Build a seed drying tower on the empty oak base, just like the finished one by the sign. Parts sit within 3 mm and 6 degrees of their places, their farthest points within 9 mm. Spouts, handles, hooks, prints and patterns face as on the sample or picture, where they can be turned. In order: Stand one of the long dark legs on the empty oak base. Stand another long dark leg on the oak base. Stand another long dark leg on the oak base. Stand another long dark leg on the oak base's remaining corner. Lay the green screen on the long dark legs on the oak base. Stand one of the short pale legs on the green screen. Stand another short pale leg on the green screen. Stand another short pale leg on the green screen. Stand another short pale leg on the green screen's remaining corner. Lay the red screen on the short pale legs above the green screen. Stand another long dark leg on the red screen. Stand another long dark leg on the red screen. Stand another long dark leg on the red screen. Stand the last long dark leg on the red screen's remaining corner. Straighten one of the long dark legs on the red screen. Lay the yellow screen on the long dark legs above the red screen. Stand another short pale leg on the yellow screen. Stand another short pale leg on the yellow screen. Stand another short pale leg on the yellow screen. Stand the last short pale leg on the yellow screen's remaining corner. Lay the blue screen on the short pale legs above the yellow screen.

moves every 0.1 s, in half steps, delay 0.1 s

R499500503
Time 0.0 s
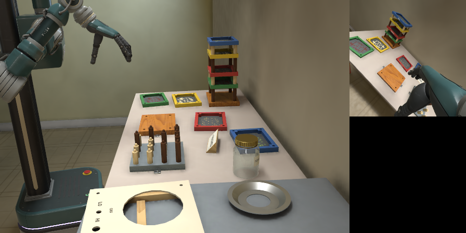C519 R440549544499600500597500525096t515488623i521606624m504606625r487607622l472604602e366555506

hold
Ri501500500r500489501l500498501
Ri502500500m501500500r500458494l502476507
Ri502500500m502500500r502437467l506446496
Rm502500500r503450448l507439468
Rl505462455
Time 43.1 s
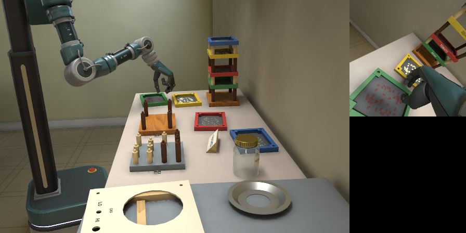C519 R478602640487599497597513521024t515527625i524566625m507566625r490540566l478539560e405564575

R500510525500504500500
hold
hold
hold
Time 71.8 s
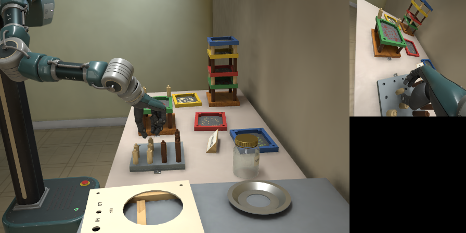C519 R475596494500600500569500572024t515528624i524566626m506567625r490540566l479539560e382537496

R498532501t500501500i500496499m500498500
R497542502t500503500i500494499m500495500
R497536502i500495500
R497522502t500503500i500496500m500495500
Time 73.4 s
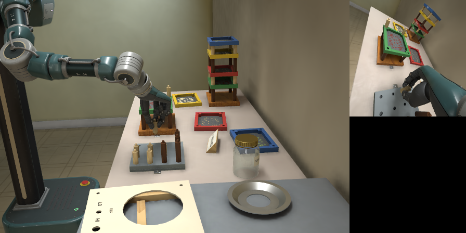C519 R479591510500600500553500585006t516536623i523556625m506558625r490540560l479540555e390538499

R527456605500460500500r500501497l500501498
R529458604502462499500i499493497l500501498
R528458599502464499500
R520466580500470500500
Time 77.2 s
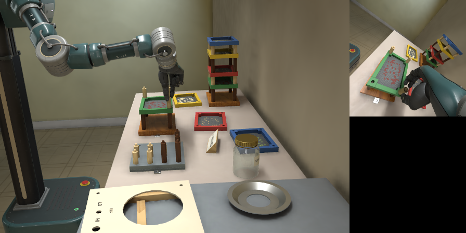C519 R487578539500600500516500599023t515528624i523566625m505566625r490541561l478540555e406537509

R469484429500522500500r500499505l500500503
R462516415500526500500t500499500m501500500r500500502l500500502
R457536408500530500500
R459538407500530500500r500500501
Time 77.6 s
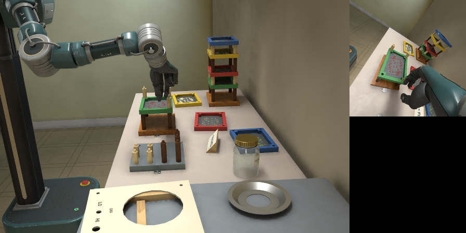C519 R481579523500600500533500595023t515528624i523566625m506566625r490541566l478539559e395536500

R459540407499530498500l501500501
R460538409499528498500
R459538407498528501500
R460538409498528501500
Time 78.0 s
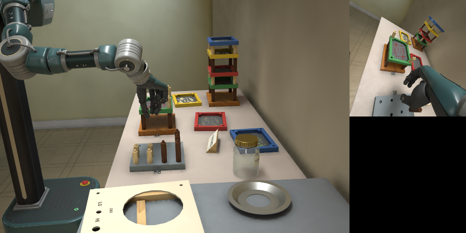C519 R473587504501600500551499586023t515527624i523566625m507566625r490540566l479539560e383535495

R460538409498528501500
R461536413499528498500
R468528430499524498500
R477522451500516500500
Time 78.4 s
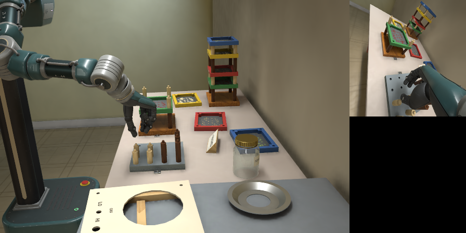C519 R466595487501600500566499575023t515527624i523566625m507566625r490540566l479539560e376535493

R486510476498508501500
R494502492
hold
hold
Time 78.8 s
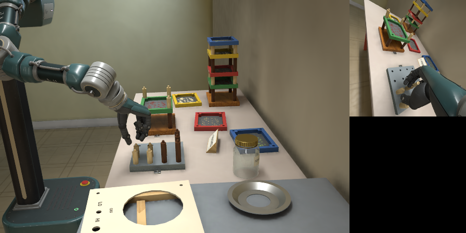C519 R464596484500600500569500572023t515527624i523566625m507566625r490540566l479539560e375535493

hold
R500514500
R500532500t500503500i500497500m500497500
R499542503t500506500i500495500m500495500
R498538504i500495500m500495500
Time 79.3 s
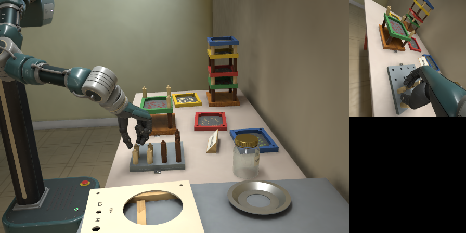C519 R465601483500600500569500573018t515530624i523563626m507563625r490540566l479539560e377537494

R498522501t500505500i500494500m500495500
Rt500505500i500494500m500495500
R498498501t500505500m500495500
Rt500506498i500497499m500498499r500500499l500500499
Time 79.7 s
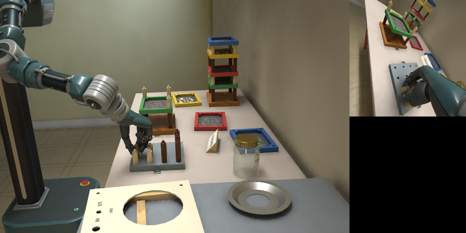C519 R465604483500600500569500573010t515533625i524558626m507558626r490540566l479539560e378538495

R497496502t501515494i499493497m499494496r500500497l500500498
R497492502t502519492i498491496m499492495l500500497
R498472504t502515495i498492497m499493497r500500497
R499456513500496500500t502515495m500493497r500500497l501501498
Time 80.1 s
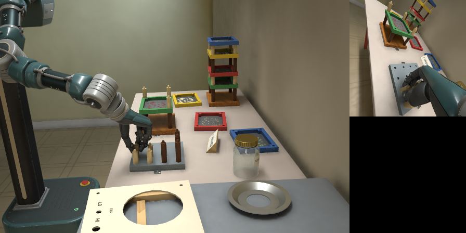C519 R465603484500600499569500573007t515536624i524558626m506558625r490540563l479539557e377537495

R499448544500486500500i498491497r500500497l501501498
R498456579500476500500i498491496r500500497l501501498
R498462600500470500500r500500497l500500498e495496496
R498464605502468499500l500500498
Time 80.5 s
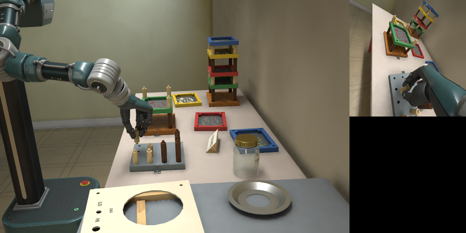C519 R465594496500600499558500581007t515536624i524558625m506558625r490540560l479541554e374536493

R498462605502468499500t503518493i498490496m499492496r500501497l500500498
R498464605500466500500t503520492i498489496m499491496l500501498
R498464605501466502500t503518493i498490496m500492496l500501498
R498464605501468502500t503520492i498488495m500491495r500501499
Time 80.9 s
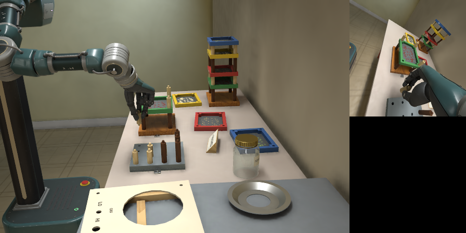C519 R464587517500600499538500592006t515536624i524558625m506557625r490541557l478541552e377536494

R498464605503468501500t503521492m500490495
R498466598502470499500r500501499
R499474580502476499500t503522491i497487495r499501499
R497480557500482500500t503519493i497489496m499491496
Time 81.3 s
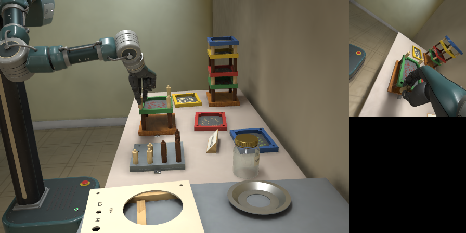C519 R464580536501600500519500598006t515536624i524558625m506557625r490542556l478541551e383538497

R497490531t502515495i498491497m499493497
R498494511
hold
R498498501
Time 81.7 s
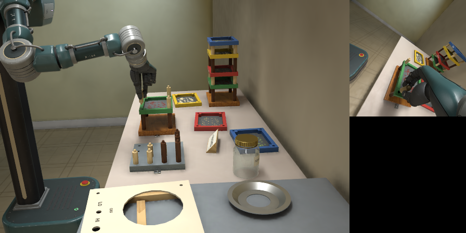C519 R464579540500600500515500599006t515536624i524558625m506557625r490542556l478542551e385538498

hold
hold
R501512502
R501524502
R501526502
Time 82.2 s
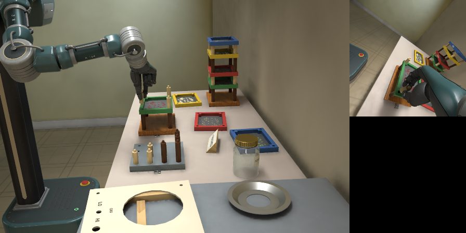C519 R464581540500600500515500599006t515536624i524558625m506557625r490542556l478542551e385539498

R499518503
R498510501
R497508502
R497508502
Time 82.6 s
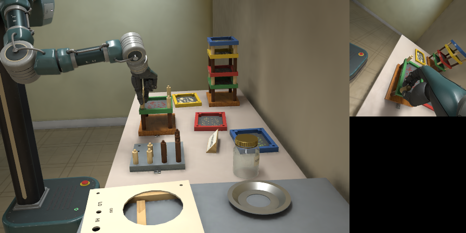C519 R465584540500600500515500599006t515536624i524558625m506557625r490542556l478542551e385540499

R497510502
R496516501
R494520499
R493520500t503517494i497489496m500493497
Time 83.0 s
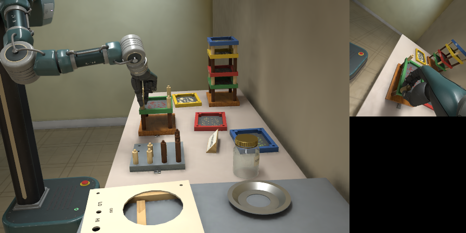C519 R464586540501600501515499599006t515536624i524558625m505557624r490542556l478542551e385540500

Rt504520492i497487495m500492496
R496516501t504522491i497486495m500491496
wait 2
R496510501i496486494
R497506502t502517494i497490496m500493497
R497504502t501506498i499496499m500498499
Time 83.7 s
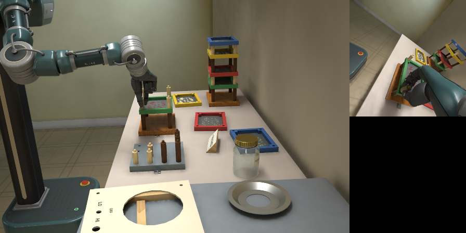C519 R464586540501600501515499599006t515537624i524558625m505557624r490542556l478542551e385540500

R497502502t500499500i501500500m500501500
R497502502t500499500i501501500
Rt500498500i500502500m500502500
Rt500498500i500502500m500503500
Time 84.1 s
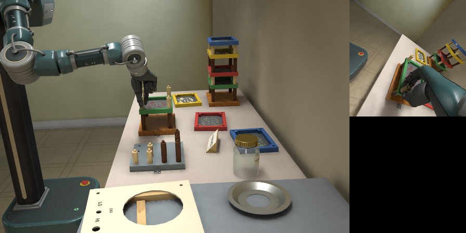C519 R464586540500600500515500599009t515534624i525559626m505558624r490542556l478542551e385540500

Rt500495500i500507500m500506500r500499501l500499501
Rt500494500i499506500m501508501r501497503l501498503
Rm501505501r500498506l501498505
hold
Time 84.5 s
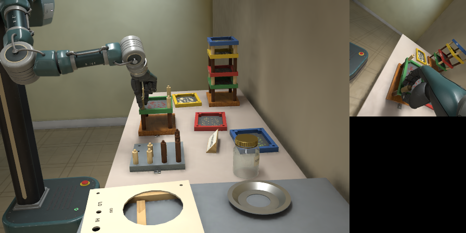C519 R464586540500600500515500599021t515529624i524565626m506565625r490540558l478540553e384540500

Rr500500503
Rr500500502l500500502
R498488501r500500502
R498470501r500500502l500500502
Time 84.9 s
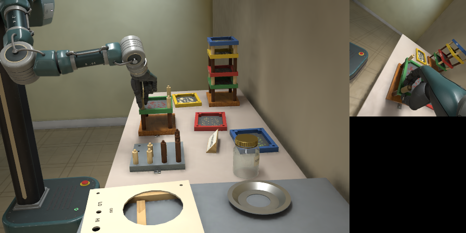C519 R464586540500600500515500599023t515528624i524566626m506566625r490540563l478539557e384540499

R501448494r500500502
R502436482r500500502l501500502
R505450458502502499500
R507486435504502499500
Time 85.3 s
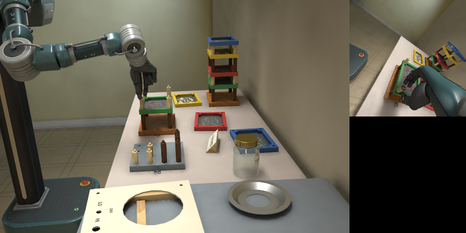C519 R465575536501600500515499599024t515528624i524566626m506566625r490540566l479539559e385536496

R506516431
R507520442503502501500
R504512466
R500504486
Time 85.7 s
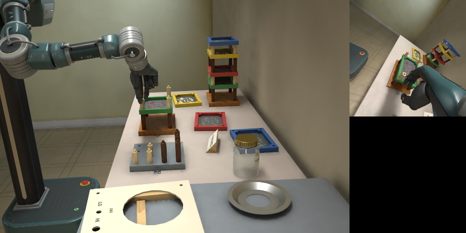C519 R467578524500600503517497599024t515528624i524566626m506566625r490540566l479539560e385534495

hold
hold
hold
B503499502
B512494508
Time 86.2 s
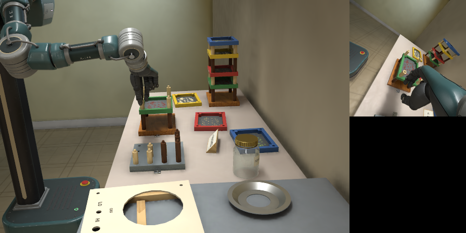C519 R467579524500600503516497599024t515528624i524566626m506566625r490540566l479539560e385534495

B525486516
B538478525
B548473531
B554471534
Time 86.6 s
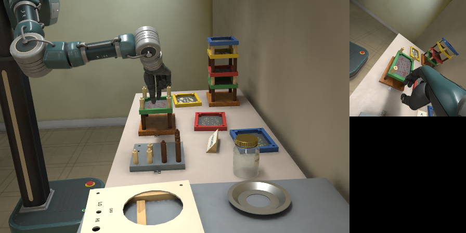C519 R484579525501600503511497599024t515528624i524566626m506566625r490540566l479539560e405534491

R500500504 B555471534
B551473532
B543477528
B532482522
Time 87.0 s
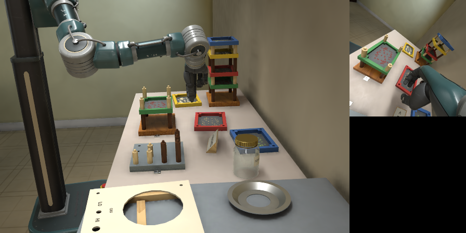C519 R513579529500600503501497600024t515528624i524566626m506566625r490540566l479539560e436534488

B519489513
hold
hold
hold
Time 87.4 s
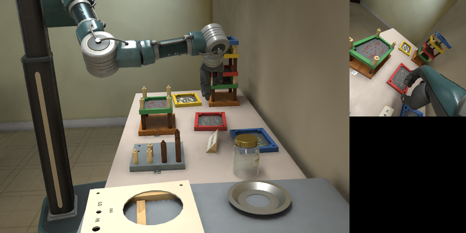C519 R519579531500600503499497600024t515528624i524566626m506566625r490540566l479539560e444534488

hold
hold
hold
hold
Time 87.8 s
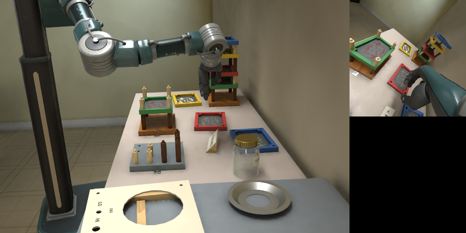C519 R519579530500600503499497600024t515528624i524566626m506566625r490540566l479539560e444534488

hold
hold
R505512515502502499500
R509530531506506499500
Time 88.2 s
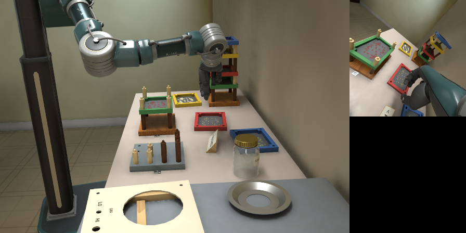C519 R520579531500600503500497600024t515528624i524566626m506566625r490540566l479539560e444535488

R516554545511510500500
R517570547511510500500
R514584542510508498500
R509588531506506499500
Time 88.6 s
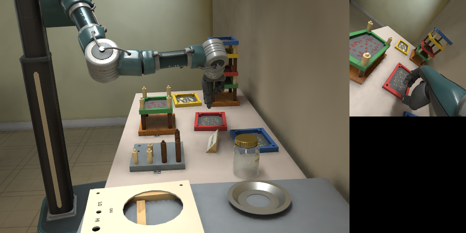C519 R523592540501599510506490599024t515528624i524566626m506566625r490540566l479539560e445542496

R504576518504504498500
R500554511
R499526503
hold
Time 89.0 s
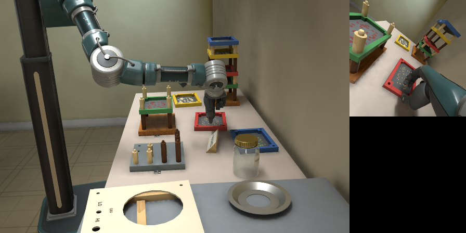C519 R524604543501599512507488599024t515528624i524566626m506566625r490540566l479539560e446546501

hold
R498498501
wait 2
R498514501
R498530501501500502500t500501501i500497500m500497500
R496538502t500503501i500494500m500495500
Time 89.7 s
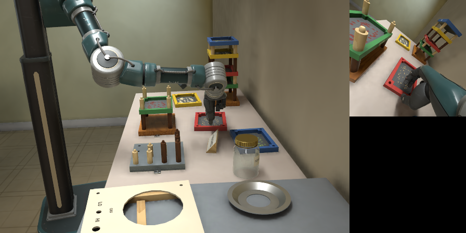C519 R524606543501599512507488599023t515528624i524566626m506566625r490540566l479539560e446547503

R499534503t500504500m500495500
R498520501t500506500i500494500m500495500
Rt500505500i500494500m500495500
Rt500504500m500495500
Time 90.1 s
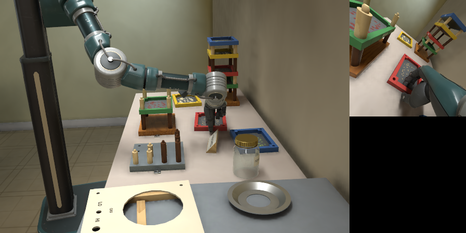C519 R524612543501599512507488599012t515532625i524559626m506560625r490540566l479539560e447548505

R496502502t500501500i500498500m500499500
Rt501510497i499495498m500497498r500500499l500500499
Rt502519493i498491496m499493496r500500497l500500497
Rt503525490i497487495m499490495
Rr500500497l501500497
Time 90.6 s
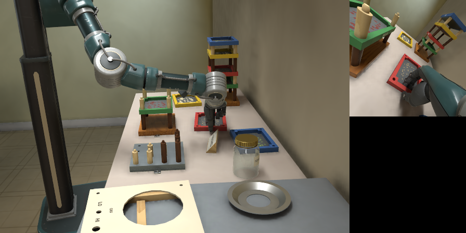C519 R524612543501599512507488599008t515534624i524557626m506557625r490540564l479539558e447548505

R496498502506500499500i497487495m500489495r500500497l501501498
R497492499513500499500l501501498
R497484499514500498500r500500497l500500498
R497472499512500497500
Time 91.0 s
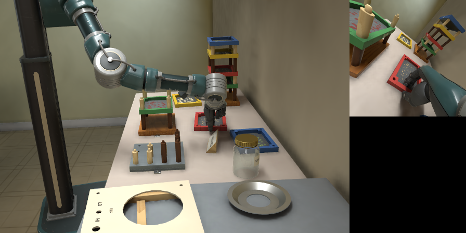C519 R524611543501598518507482598007t515535624i523557626m507558625r490540561l479540555e447548505

R498456501506500499500r500501497l500500498
R496436502
R491412509500496500500
R481394515502492499500i498486494r500501499l500501499
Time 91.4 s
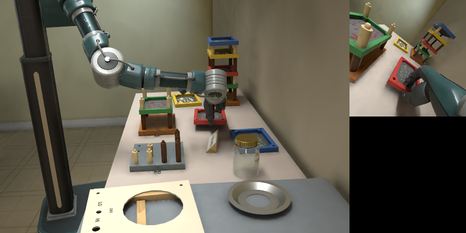C519 R524602543501598521507479597007t515536624i523558626m507558626r490541558l479540553e445546501

R468390527502488499500
R456396535500484500500t502521491m498487493r500501499l500501499
R445406544500480500500
R441414548503478501500
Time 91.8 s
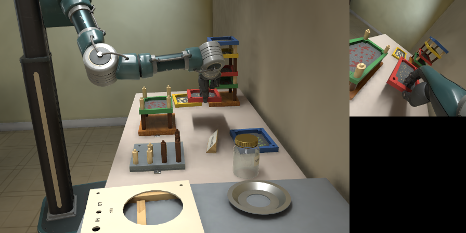C519 R517581548500598521498479598007t515536624i524557626m507558626r490542557l478541552e442542494

R447434543503482501500t503522492r499501499l500501499
R461450530503486501500
R479474516
R492488508
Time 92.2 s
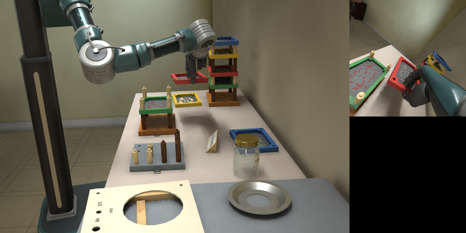C519 R508569555497598521487478597007t514535624i524557626m506558626r490543556l478542551e442541492

R499498503500500500500
hold
hold
B495501495
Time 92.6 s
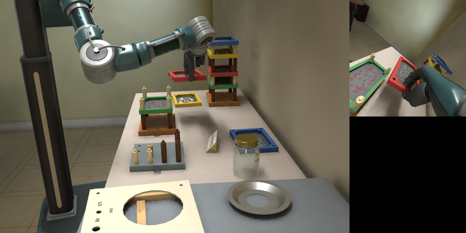C519 R507569556497598521487479597007t514535624i524557626m506558626r490543556l478542551e442541493

B483502481
B467503462
R490494498502500499500 B455505448
R490494498 B453505446
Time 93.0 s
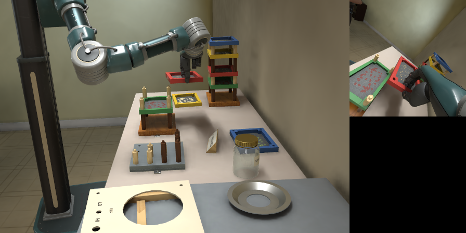C519 R498569547498598521493479597007t514535624i524557626m506558626r490543556l478542551e423540486

B462504457
B480502477
hold
hold
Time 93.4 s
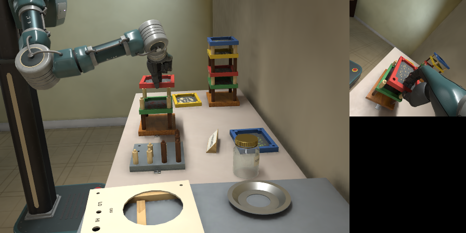C519 R478568533501598522503478598007t514535624i524557626m506558626r490543556l478542551e404541483

hold
hold
hold
hold
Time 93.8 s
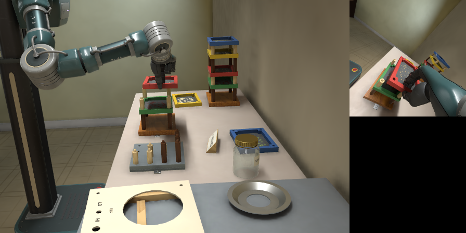C519 R481569534500598522503478598007t514535624i524557626m506558626r490543556l478542551e406541483

hold
hold
R489512512504500499500
R480524520508500497500
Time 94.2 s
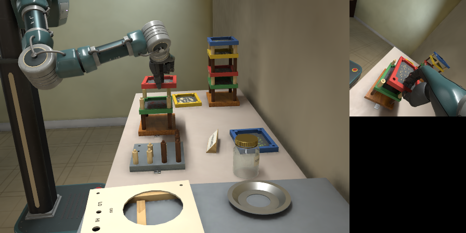C519 R481569534500598522503478598007t514535624i524557626m506558626r490543556l478542551e405541483

R473530525509498496500
R477524520508498497500t504522492m499486493
R486516514
hold
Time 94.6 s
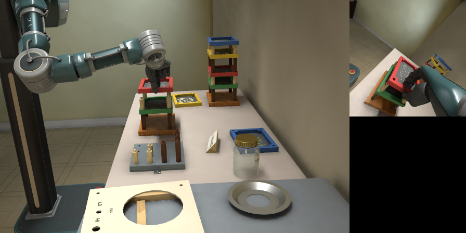C519 R476574539502596527501473596007t515535624i524557626m507558626r490543556l478542551e400544485

hold
hold
hold
R498508501502498499500
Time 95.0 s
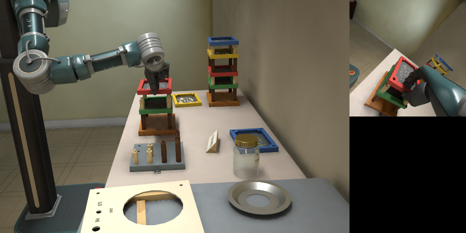C519 R476575539502596527501473596007t515535624i524557626m507558626r490543556l478542551e400544485

R499518503501496497500
R498520504496496498500
R499512503490498499500
hold
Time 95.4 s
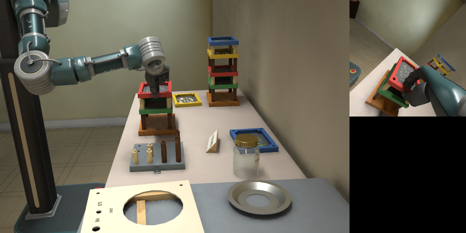C519 R476578539502597525499475597007t515535624i524557626m507558626r490543556l478542551e401545485

R498500501t504521492m498487492
hold
hold
hold
